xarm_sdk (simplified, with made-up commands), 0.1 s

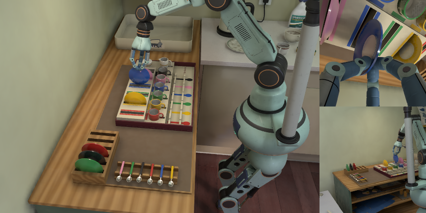R 561 -98 165, 12 29 -95, -1 96 29, 1, tips 0 -10 147, 6 4 146, -7 4 145. Base. Camera 315 1126 940, 9 -77 -63, -99 -12 0
arm.set_servo_cartesian([561.1, -97.5, 165.4, 163.1, 6.8, 178.5])
arm.set_gripper_position(7)
arm.move_thumb(0.0, -10.3, 146.9)
arm.move_index(6.2, 4.2, 145.9)
arm.move_middle(-6.7, 4.2, 145.5)
base.move(0.0, 0.0, 0.0)

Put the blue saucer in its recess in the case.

arm.set_servo_cartesian([561.2, -97.4, 163.5, 162.6, 6.7, 177.9])
arm.set_gripper_position(0)
arm.move_thumb(0.0, 2.8, 139.9)
arm.move_index(-0.9, -6.8, 139.9)
arm.move_middle(-0.6, -4.7, 140.4)
